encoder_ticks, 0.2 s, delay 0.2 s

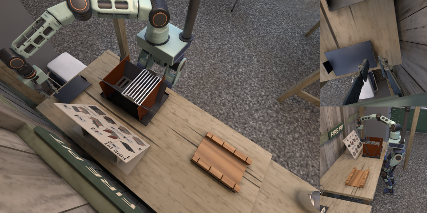R joints 44 77 56 49 -58 76 -95, 642 -281 102, -1 -1 -100, 100 2 -1, 32. Torso joints 377. Base. Camera 669 452 906, -38 -22 -90, -60 80 6
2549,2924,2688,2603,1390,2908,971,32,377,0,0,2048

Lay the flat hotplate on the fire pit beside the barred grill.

2555,2961,2688,2613,1363,2870,987,19,377,0,0,2048
